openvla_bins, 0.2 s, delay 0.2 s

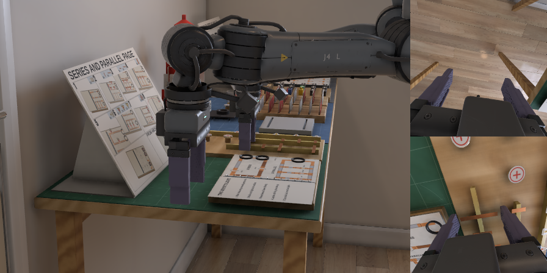R 109 12 1663, 0 97 25, 21 -25 95, 80. L -26 74 986, 0 97 25, 20 -25 95, 94. Base. Camera 466, 0 -97 -25

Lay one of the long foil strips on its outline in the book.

128 128 128 128 128 128 183 128 128 128 128 128 128 255 128 128 128
